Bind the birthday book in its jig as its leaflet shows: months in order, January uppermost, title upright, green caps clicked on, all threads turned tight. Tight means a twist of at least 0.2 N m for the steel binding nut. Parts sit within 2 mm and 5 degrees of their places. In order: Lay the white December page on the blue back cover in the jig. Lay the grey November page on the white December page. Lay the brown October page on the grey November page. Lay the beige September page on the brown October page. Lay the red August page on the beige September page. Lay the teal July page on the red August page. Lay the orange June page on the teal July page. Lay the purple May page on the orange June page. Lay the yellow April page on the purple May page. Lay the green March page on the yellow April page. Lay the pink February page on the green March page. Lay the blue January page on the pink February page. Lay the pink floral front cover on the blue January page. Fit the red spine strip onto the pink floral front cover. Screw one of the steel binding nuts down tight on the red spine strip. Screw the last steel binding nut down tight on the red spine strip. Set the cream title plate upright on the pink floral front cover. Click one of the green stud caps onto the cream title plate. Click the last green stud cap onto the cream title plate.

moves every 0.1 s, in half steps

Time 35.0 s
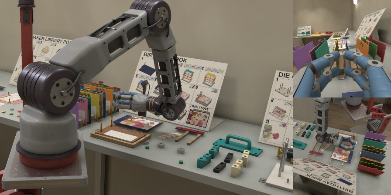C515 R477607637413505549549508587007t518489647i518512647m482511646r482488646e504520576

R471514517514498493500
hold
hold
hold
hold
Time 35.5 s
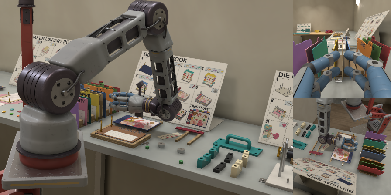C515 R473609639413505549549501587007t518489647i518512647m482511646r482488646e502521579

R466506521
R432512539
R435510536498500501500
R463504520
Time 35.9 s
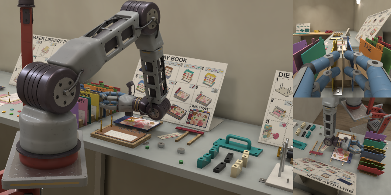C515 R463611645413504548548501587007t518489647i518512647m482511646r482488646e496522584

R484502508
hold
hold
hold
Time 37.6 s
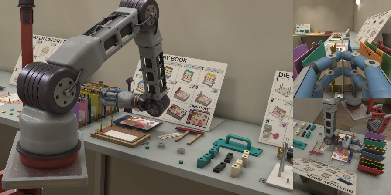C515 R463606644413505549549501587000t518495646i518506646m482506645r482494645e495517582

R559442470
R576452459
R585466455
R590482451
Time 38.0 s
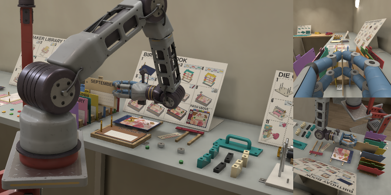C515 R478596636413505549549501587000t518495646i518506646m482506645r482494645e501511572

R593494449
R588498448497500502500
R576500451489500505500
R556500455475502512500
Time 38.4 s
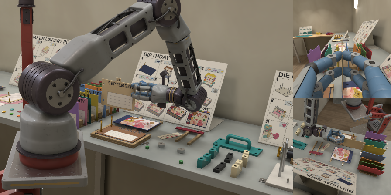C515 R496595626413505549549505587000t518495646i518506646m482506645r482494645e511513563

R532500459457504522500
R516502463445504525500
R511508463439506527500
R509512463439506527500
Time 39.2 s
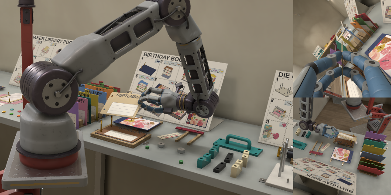C515 R503600609414513548537581545000t518495646i518506646m482506645r482494645e517511553

R510534464438506530500
R510536464437506528500
R507538464439504527500
R507534471453504520500
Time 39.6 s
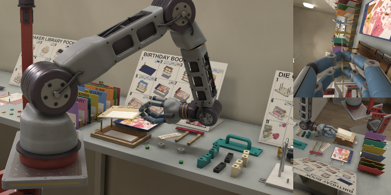C515 R505608601412516545519598502000t519495646i518506646m482506645r482494645e521515551

R504524485475502510500
R501512497
hold
hold
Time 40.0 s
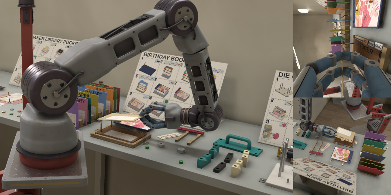C515 R506611599412517544515598491000t519495646i518506646m482506645r482494645e522517551

hold
R498502501
R496506501501500502500
R496508501
R498508501
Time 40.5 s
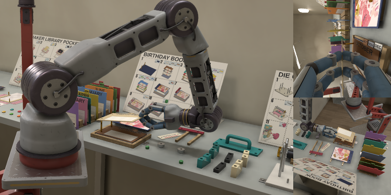C515 R505612600412517544514599491000t519495646i518506646m482506645r482494645e523518551

R499506503
R499506503
R498504501
R497504499
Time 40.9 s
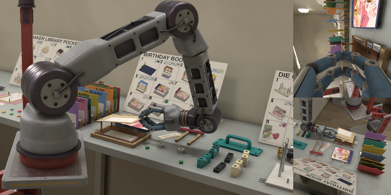C515 R505613600412517544514599491000t519495646i518506646m482506645r482494645e523519552

R498502497
R501502497i500458468r500539469
R502502499
R501506502
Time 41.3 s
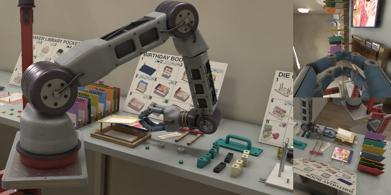C515 R505614600412517544514599491000t519495646i518506646m482506645r482494645e523520552

R500514500496500498500
R500524500497500495500
R497528499496500493500
R497528499496500493500
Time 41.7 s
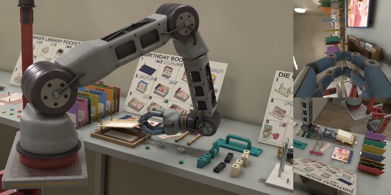C515 R505618600412520544517598489000t519495646i518506646m482506645r482494645e524521552

R497516499497500495500
hold
hold
hold
Rt500516492i500476487m500477487r500523487
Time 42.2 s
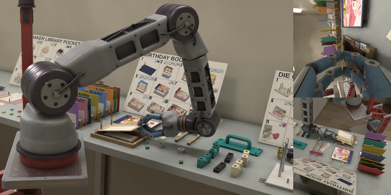C515 R504621600413523544519597487000t519495646i518506646m482506645r482494645e524522553

Rt500500499i500499500m500499500r500501500
Rt500499500i500501500m500501500r500499500
hold
Rt500500499i500500499m500500499r500500499
Ri500500499m500500499r500500499
Rt500499499i500501499m500501499r500499499
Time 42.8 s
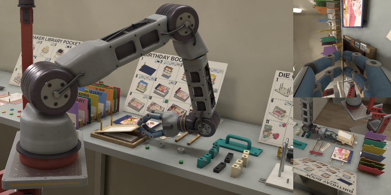C515 R504620600413523543519597487001t519492646i518509646m482509646r482492646e524521553

Rt500499500i500502500
R513500491r500499500
R534498475
R542490469i500499500
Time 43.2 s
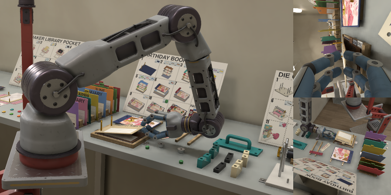C515 R509620596413523544519597487004t518491646i518510646m482510645r482491645e525522551

R534478475i500499500
R519464504513498494500t500499500i500501500m500501501r500499501
R504454545536496485500t500498501r500498501
R495452578551494480500
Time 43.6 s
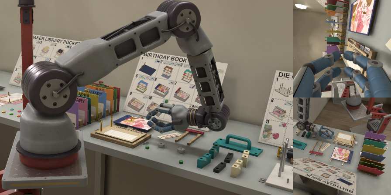C515 R512612601414521546526596504006t518489646i518511646m482511646r482490646e524519549

R492454588556492476500m500501501
R489460587556492476500
R484466588555494477500r500499500
R483476589553494479500
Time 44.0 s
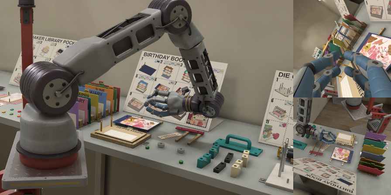C515 R510605617414518548539584539007t519489647i518511646m482512647r482489646e518517557

R479486591551494480500i500500501
R476496593550494481500
R472504594550496481500
R470508595550496481500
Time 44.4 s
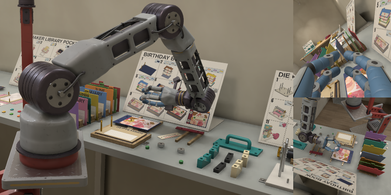C515 R505603637414512549547557568007t519489647i518511647m482512647r482488646e513522568

R470512595548496482500
R467512594547496480500
R464514590545496481500
R456518581544496483500
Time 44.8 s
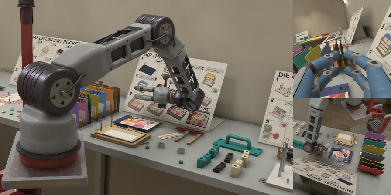C515 R498605657413507549549523584007t519489647i518511647m482512647r482488646e508532579

R444528567540496485500
R449526546528498488500
R474514522
hold
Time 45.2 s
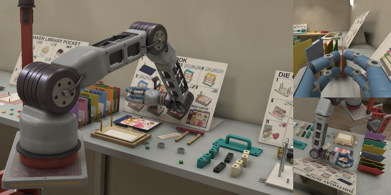C515 R489610667413504549549501587007t519489647i518511647m482512647r482488646e503539586

R502500499500500500500
hold
hold
R465504519
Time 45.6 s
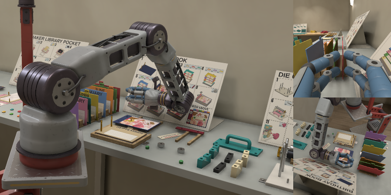C515 R489610668413504549549501587007t518489647i518511647m482512647r482488646e503539586

R434510538
R435510536
R463506520
R484500508
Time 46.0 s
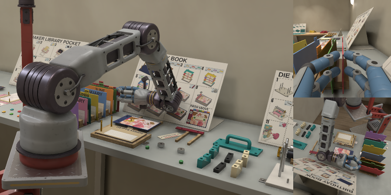C515 R477611674413504548548501588007t519489647i518511647m482512647r482489646e497539591

hold
hold
hold
hold
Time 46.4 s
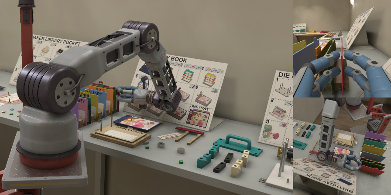C515 R477611674413504548548501587007t519489647i518511647m482512647r482489646e496539591

Rt500503500i500496500m500496500r500502501
R499500498t500505500i500494500m500495500r500504501
Rt500505500m500494500r500505500
Rt500505500i500495500m500495500r500506500
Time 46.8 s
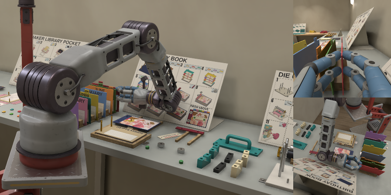C515 R477611674413504548548501587000t519492647i518508648m482508647r482491647e496539591

Rt500511494i500484491m500484492r500515492
Rt500522486i500467478m500469479r500531480
Rt500531478i500456464m500457465r500541466
Rt500530479i500458466m500459467r500540468
R500498500
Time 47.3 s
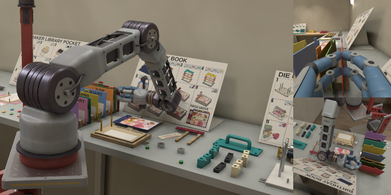C515 R477611674413504548549501587000t519494646i518506646m482506646r482494646e496539591

R500492500t500529480r500539469
R508476497
R519456489
R537444480
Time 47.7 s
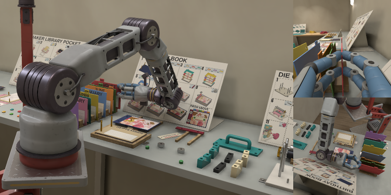C515 R479606673413504549549501587000t519494646i518506646m482506646r482494646e497535589

R556440469
R574450460
R585464455
R590480451
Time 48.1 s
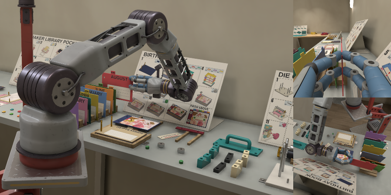C515 R491597666413505549549501587000t519494646i518506646m482506646r482494646e503529582

R593492449
R587498446497500502500
R573500444490500507500
R548500436476502511500
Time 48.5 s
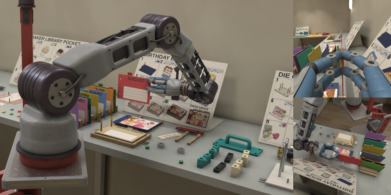C515 R511595653413505549549505587000t519494646i518506646m482506646r482494646e513532574

R520502429457504519500
R496500423446504524500
R488506421440504526500
R485510421439506527500
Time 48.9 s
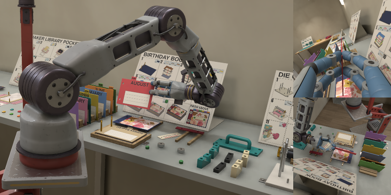C515 R513595638413508549548543577000t519494646i518506646m482506646r482494646e515523566

R486518422437506528500
R485522421437504528500
R485526421439504527500
R485530421439506527500
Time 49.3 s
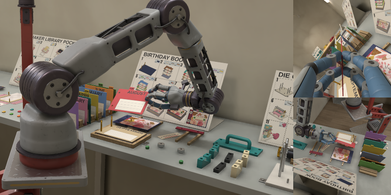C515 R510599623413512549539577550000t519494646i518506646m482506646r482494646e517517559

R488534421439506527500
R488536421439504527500r500539470
R485538421439504527500
R488534436450504522500
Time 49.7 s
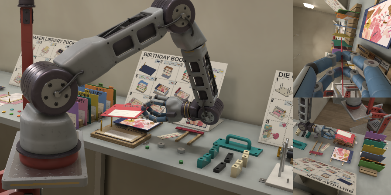C515 R507607606413516546522597508000t519494646i518506646m482506646r482494646e521516552

R492524467475502512500
R497514492
R500506500
R501502502499498498500
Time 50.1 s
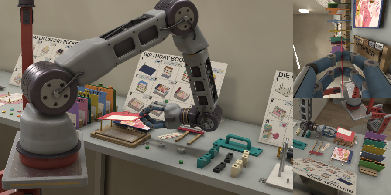C515 R505611599412517545514599491000t519494646i518506646m482506646r482494646e522517551

hold
R500498500500500500500
R500500500500500500500
R497504502497500499500
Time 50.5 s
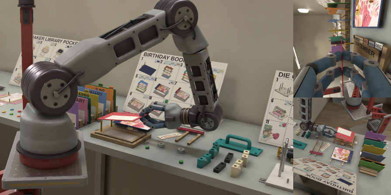C515 R505611599412517544515598491000t519494646i518506646m482506646r482494646e522517551

R495508503
R497508502499500498500
R500508500
R501506502
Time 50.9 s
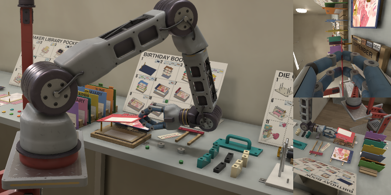C515 R505613600412519544516598490000t519494646i518506646m482506646r482494646e522518551

R499504503
R497502502
R497502499
R499504496r500538471
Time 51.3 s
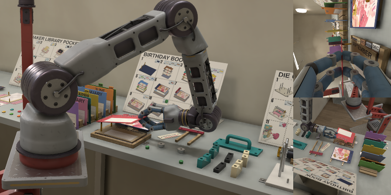C515 R504614600412519544516598490000t519494646i518506646m482506646r482494646e522518552

R501504497
R502504499
R501508502
R500516500498500497500
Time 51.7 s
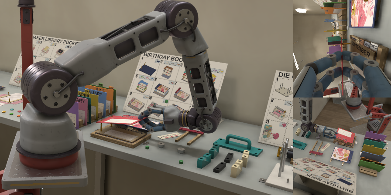C515 R505615600412519544516598490000t519494646i518506646m482506646r482494646e523519552

R498524501496500493500
R497526499494500492500
R497520499
R500510500499500496500
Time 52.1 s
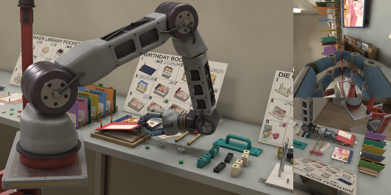C515 R504620600413524543520597487000t519494646i518506646m482506646r482494646e523520553

hold
hold
Rt500524485i500464474m500466475r500532478
Rt500510495i500484492m500485492r500514493
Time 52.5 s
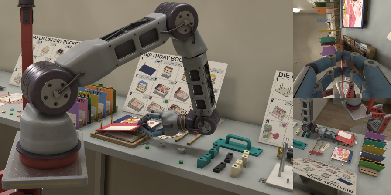C515 R504620600413525543521597487000t519494646i518506646m482506646r482494646e523520553

Rt500499500i500500501m500500501r500501500
Ri500501500m500501500r500499500
hold
Rt500500499i500500499m500500499r500500499
Rt500498499i500502499m500501499r500499499
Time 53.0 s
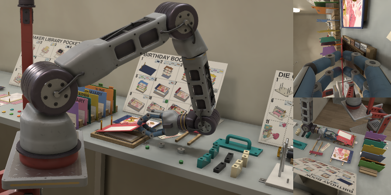C515 R504620600413525543521597487001t519492646i518508647m482509647r482492646e523520553

Rm500501499r500498499
Rm500501499
Rt500501500r500499500
R502500499t500501500
R519498485
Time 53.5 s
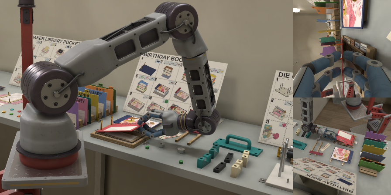C515 R504620600413525543521597487003t519491645i518510646m482510646r482490645e523520552

R538494470
R541484468
R527474479503500501500i500501500
R499460498522496493500t500498501m500501501r500499501
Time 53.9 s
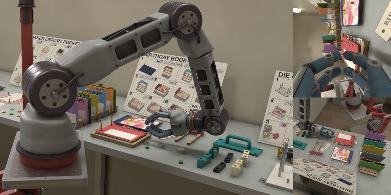C515 R511617594413525544521597487003t519491645i518510646m482510646r482490646e525519547

R474450515545494481500
R456448525558492475500
R451456528561492476500m500501500
R446464531561490476500
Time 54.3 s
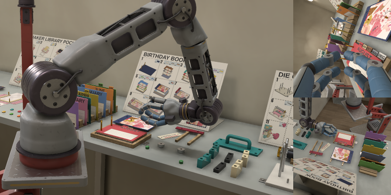C515 R504607599415521548536590525006t519489646i518511646m482511647r482489646e519510548

R443472534561490476500
R437484535561492476500t500499500
R432494539562492477500
R427502542561492476500
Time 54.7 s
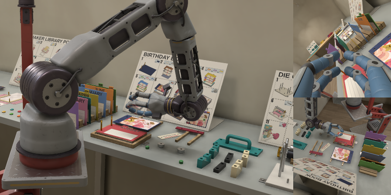C515 R491603606415514550547562563007t519489646i518511646m482512646r482489647e513508555

R424510544561492476500
R423514543559492477500
R422518545556492479500
R421524544550492481500
